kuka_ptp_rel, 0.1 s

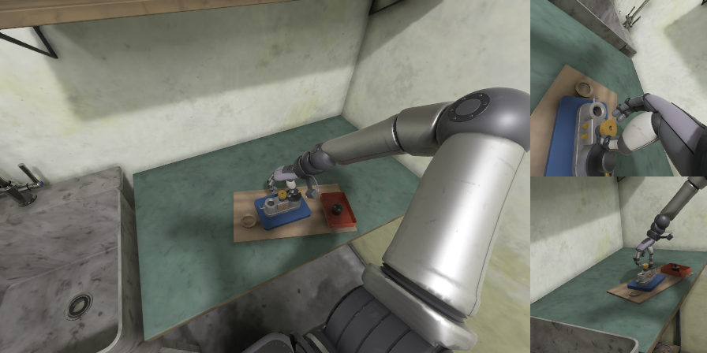R joints 153 50 -12 109 3 -17 -83, 453 -294 110, 0 0 -100, 79 61 0, 35, tips 13 16 105, 20 63 105, 5 63 105, -8 34 56. Torso joints 775. Base. Head -30 48. Camera 118 -42 646, 58 -33 -74, -50 -87 0

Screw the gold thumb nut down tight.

PTP_REL {A1 -5.72, A2 -0.31, A3 5.74, A4 -5.78, A5 -2.63, A6 -9.72, A7 -7.19}
GRIP(34.1)
